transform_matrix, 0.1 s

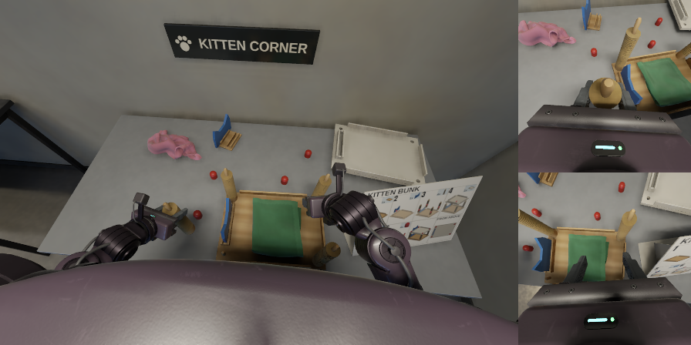R 383 -142 317, 49 9 -87, 17 -99 0, 66. L 340 285 260, 69 -18 -70, -26 -97 0, 43. Base. Camera 118 3 880, 52 5 -85, 10 -100 0
right matrix: 0.853 0.171 0.493 0.383 0.148 -0.985 0.086 -0.142 0.500 0.000 -0.866 0.317; gripper: 0.066
left matrix: 0.674 -0.259 0.692 0.340 -0.182 -0.966 -0.184 0.285 0.716 -0.002 -0.698 0.260; gripper: 0.043
base: 0.000 0.000 0.000

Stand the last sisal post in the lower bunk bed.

right matrix: 0.854 0.171 0.492 0.383 0.149 -0.985 0.083 -0.140 0.499 0.002 -0.867 0.317
left matrix: 0.675 -0.259 0.691 0.340 -0.180 -0.966 -0.186 0.286 0.716 0.001 -0.698 0.259; gripper: 0.033
base: -0.007 -0.021 0.000
